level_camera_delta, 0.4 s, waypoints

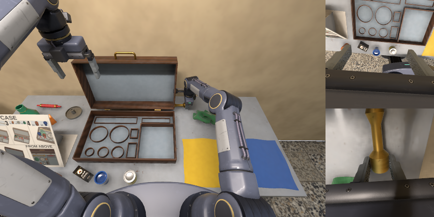R 163 778 645, 0 99 10, -2 -10 99, 35. L -282 320 398, 0 100 0, 100 0 0, 110. Base. Head 0 52. Camera 800, 0 79 62, 100 0 0

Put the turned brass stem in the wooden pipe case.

R512500501501500500494 L500500500500500500500 B500500500
